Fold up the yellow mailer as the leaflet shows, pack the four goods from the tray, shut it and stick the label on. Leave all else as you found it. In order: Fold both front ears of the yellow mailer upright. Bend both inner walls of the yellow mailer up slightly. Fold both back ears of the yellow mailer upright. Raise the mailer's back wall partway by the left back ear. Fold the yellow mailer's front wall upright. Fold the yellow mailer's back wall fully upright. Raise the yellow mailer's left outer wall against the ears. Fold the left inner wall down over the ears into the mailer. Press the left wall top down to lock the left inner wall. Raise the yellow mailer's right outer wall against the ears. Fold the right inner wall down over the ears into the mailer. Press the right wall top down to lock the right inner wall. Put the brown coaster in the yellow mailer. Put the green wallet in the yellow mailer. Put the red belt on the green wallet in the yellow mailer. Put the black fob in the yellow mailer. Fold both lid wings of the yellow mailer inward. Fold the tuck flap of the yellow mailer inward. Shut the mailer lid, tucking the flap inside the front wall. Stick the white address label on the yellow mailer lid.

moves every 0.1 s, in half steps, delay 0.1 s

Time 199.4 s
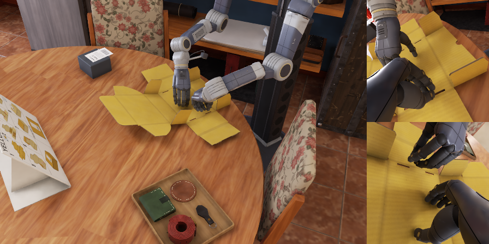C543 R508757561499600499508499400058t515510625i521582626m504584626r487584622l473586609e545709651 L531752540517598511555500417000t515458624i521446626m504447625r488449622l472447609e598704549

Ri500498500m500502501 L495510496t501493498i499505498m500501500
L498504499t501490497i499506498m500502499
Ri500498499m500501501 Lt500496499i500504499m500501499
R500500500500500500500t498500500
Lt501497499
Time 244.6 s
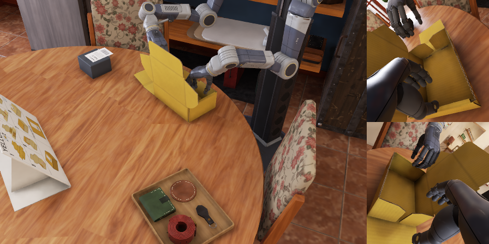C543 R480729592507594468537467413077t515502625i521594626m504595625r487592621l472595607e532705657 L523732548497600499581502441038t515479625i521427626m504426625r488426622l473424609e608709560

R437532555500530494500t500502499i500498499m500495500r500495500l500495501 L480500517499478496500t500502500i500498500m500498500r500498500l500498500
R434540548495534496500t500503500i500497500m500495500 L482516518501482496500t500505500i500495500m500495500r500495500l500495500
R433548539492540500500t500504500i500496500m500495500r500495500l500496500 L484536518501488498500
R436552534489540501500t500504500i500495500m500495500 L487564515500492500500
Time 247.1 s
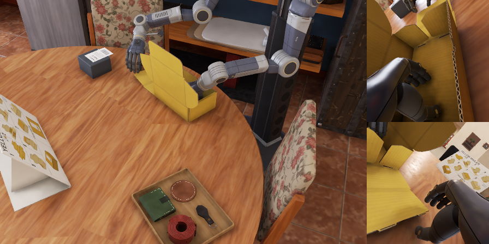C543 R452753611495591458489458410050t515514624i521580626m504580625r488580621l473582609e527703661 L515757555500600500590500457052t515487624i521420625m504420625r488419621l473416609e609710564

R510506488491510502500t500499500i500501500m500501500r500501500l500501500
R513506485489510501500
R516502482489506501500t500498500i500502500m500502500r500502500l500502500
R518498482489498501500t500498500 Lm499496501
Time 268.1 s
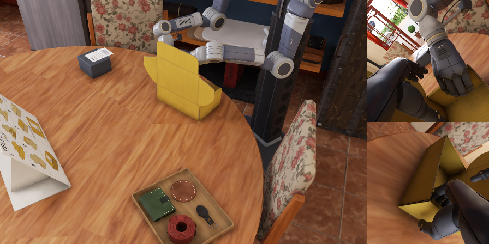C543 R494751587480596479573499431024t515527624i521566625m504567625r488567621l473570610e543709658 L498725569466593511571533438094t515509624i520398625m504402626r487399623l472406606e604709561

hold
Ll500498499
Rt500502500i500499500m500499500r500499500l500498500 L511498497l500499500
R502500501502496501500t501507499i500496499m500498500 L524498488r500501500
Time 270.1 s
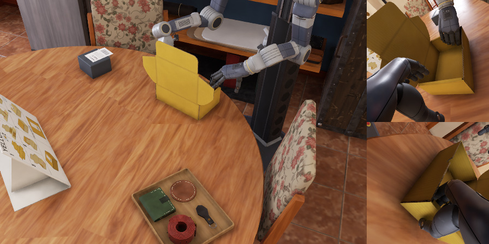C543 R494753586475595481583510445011t514531624i521562625m504553626r488552622l473554610e539708657 L548726544480598504596521483084t515503625i521405626m504404625r488403621l473407608e629710587

R511498505499516502500t502520493m501494497r500498499 Lt500501499i500498500m500499500
R512498503500518500500i499492497m501491496r501494497l499499500
R512500503500520500500
R512500503500520500500m500491496l500498500
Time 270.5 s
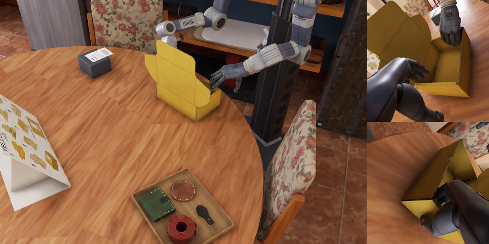C543 R496753587473595484576511436004t515536623i520557624m505555625r487553622l473555610e544710658 L548726544480598504596521482082t515501624i521404626m504404625r488403621l473407608e629711587

R514498502500518500500t501518493r500498499 Lt500501500
R514498502500518500500
R512498501498516501500
R508500502499510502500
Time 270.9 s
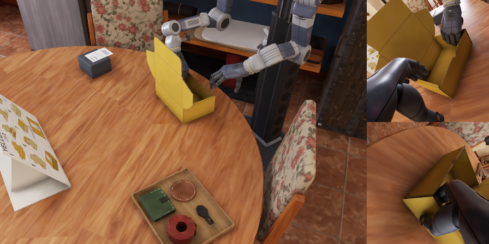C543 R498753588471595488566511425004t516536623i520557624m504554625r488551621l473553610e550711660 L548726544480598504596521482084t515502624i521404626m504404625r488403621l473407608e629711587

R506500502500506500500
hold
R502498501
Rt500518493i500491497
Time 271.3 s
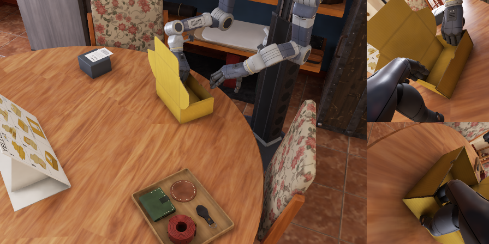C543 R499753588470595489562510422004t516536623i520557624m504554625r487551621l473553610e552711661 L548726544480598504596521482084t515503624i521404626m504404625r488403621l473407608e629711587

hold
hold
hold
R499498502
hold
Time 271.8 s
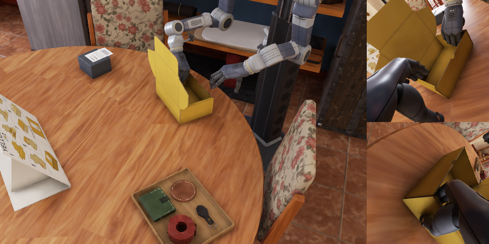C543 R499753588470595489562510422004t516536623i520557624m504554625r487551621l473553610e552711661 L548726544480598504596521482084t515503624i521404626m504404625r488403621l473407608e629711587

Rt499518493
R502498501
hold
Rt499514495i500493497m500494497r500499500
Rt500505499i500498499m500498499
Rt500499500i500501500m500501500r500501500l500501500
Rt500498500i500502500m500502500r500502500l500503500
Rt500497500i500503500m500503500r500504500l500504500
Rt500497500i500503500m500503500r500504500l500504500
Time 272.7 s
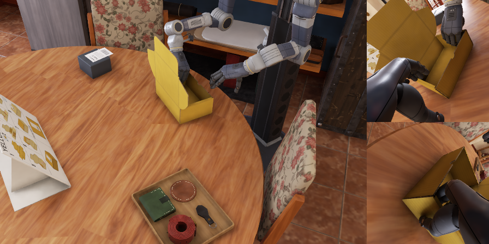C543 R499752588470595489562510422008t516534624i520558624m504555625r487552621l473554610e552711661 L548726544480598504596521482084t515503624i521404626m504404625r488403621l473407608e629711587

hold
Rt500499500m500506500r500508500l500506500
R500498500t500499500i500502501m500506500r500508500l500506500
R498492499501506498500t499498500r500507501l500506500
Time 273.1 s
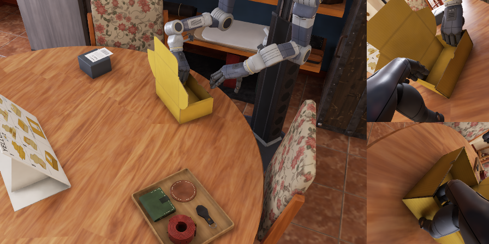C543 R499752588470595489562510422013t516531624i521561624m504559625r487557621l473559610e552711661 L548726544480598504596521482084t515503624i521404626m504404625r488403621l473407608e629711587

R496482499500512492500t499496501i500504501m500504500r500505501l499507500
R493468496500518485500
R490454493499522481500t500497500i500504500m500503500r500504500l500504500
R485438496499520475500
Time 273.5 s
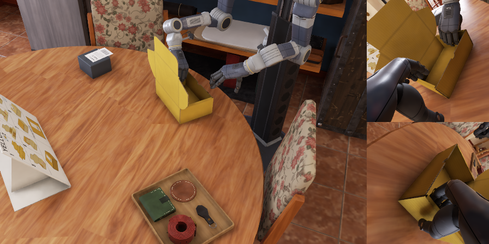C543 R498749587475596491556507417022t515528625i521565625m504565625r487565622l472568610e550711660 L548726544480598504596521482084t515503624i521404626m504404625r488403621l473407608e629711587

R480430505496516470500t500498500l500502500
R476436526493518473500t500499500
R475448551490526478500
R474462578486536484500
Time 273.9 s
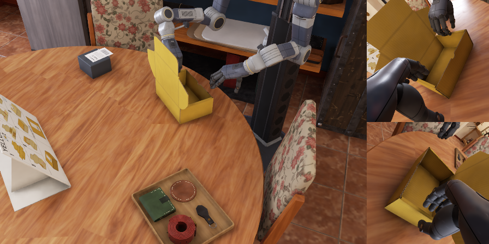C543 R494735589493599491543495410026t515526624i521567625m504567625r487568622l473570610e542709657 L548726544480598504596521482084t515503624i521404626m504404625r488403621l473407608e629711587

R474476592483542487500
R475482595484542489500
R477486587486540490500
R481490565490530493500
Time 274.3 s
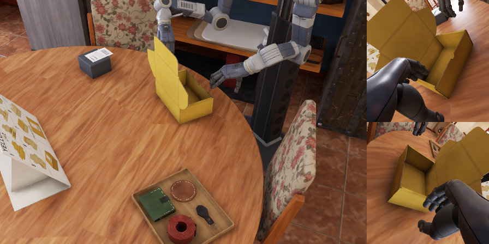C543 R489729607499598480514480403026t515526624i521567625m504567625r487568622l473570610e549711661 L548726544479598504596521482084t515503624i521404626m504404625r488403621l473407608e629711587

R488492542493518496500
R496496522498510499500
R500498506
hold
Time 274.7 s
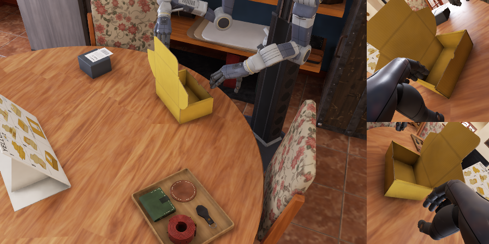C543 R486727617499597474497474403026t515526624i521567625m504567625r487568622l473570610e554712662 L548726544480598504596521482084t515503624i521404626m504404625r488403621l473407608e629711587

hold
hold
hold
B500500499
L504500499500498500500 B500502497
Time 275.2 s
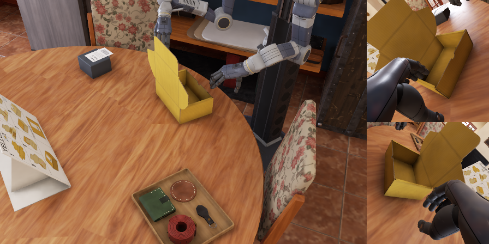C543 R486727617499597475497475403026t515526624i521567625m504567625r487568622l473570610e554712662 L548726544480598504596521482084t515503624i521404626m504404625r488403621l473407608e629711587

L506500500500496500500 B500503494
L508498500500496500500 B500505490
L510498501500494500500 B500507487
L512500501500494500500 B500508484
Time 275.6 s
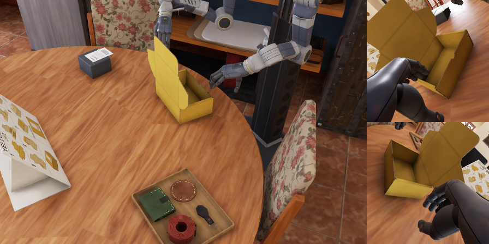C543 R486727618498597475495475403026t515526624i521567625m504567625r487568622l473570610e555712662 L548726544480598504596521483084t515503624i521404626m504404625r488403621l473407608e629710587

L515500500500494500500 B500509482
L515500500500492500500 B500510481
L514500502500490500500 B500511480
L516500502500492500500 B500511478
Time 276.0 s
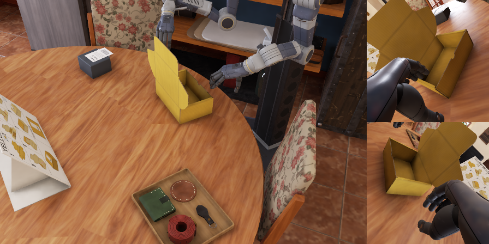C543 R488727622497597475490475404026t515526624i521567625m504567625r487568622l473570610e559712662 L548726544480598504596521483084t515503624i521404626m504404625r488403621l473407608e631709586

L516498501500492500500 B499511477
L515498500500492500500 B499511478
L514500502500492500500e506490523 B500511479
L514500502500492500500 B500510481
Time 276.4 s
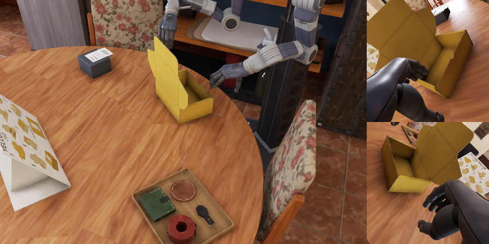C543 R491727626495597475483475405026t515526624i521567625m504567625r487568622l473570610e564712661 L548726544480598504596521482084t515503624i521404626m504404625r488403621l473407608e634708584

L510500501500492500500 B500509482
L510500501500494500500 B500508484
L510498501500496500500 B500507487
L508498500500496500500 B500505490
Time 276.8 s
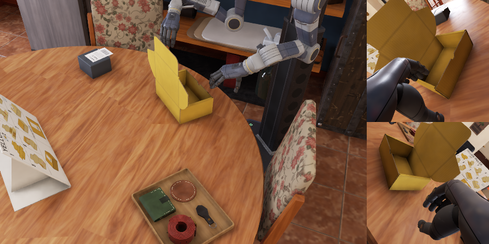C543 R493727628494597475478475406026t515526624i521567625m504567625r487568622l473570610e568711660 L548726544480598504596520482084t515503624i521404626m504404625r488403621l473407608e635706584

L506500502 B500504493
L504500501
hold
hold
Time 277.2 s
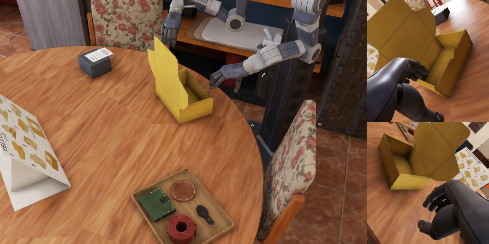C543 R493727629494597475477475406026t515526624i521567625m504567625r487568622l473570610e569711659 L548726544480598504596520482084t515503624i521404626m504404625r488403621l473407608e636705583

L501500498l499496498
L494500484500494500500
L483502464501488498500t500502500i500499500m500498500r500499500l499495498
L469506435503480497500
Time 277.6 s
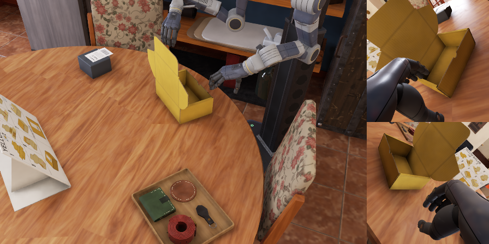C543 R493727629494597475477475406026t515526624i521567625m504567625r487568622l473570610e569711659 L547726541480598503597520485084t515503624i521403626m504404625r488403621l473406607e635706582

L455508410503472497500t500503500i500497500m500497500r500497500l500495498
L453508395501464496500i500498500r500498500
L457506388501460496500t500502500i500498500m500498500r500497500l500498499
L467504382501454496500l500498499
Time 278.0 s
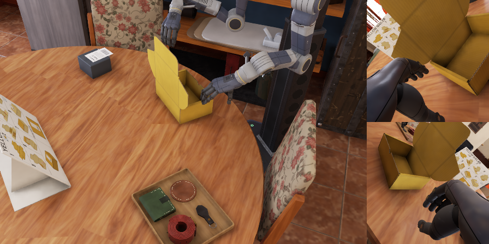C543 R493727629494597475477475406026t515526624i521567625m504567625r487568622l473570610e569711659 L537728521483599501598517508090t515506624i521401626m504401625r488400621l472401605e625711570

L476504379504450495500t500502500i500498500m500498500r500498500l500498499
L483504379504448495500
L483506377502446494500t500502500i500498500m500497500r500498500l500498499
L476510379502448494500m500498500
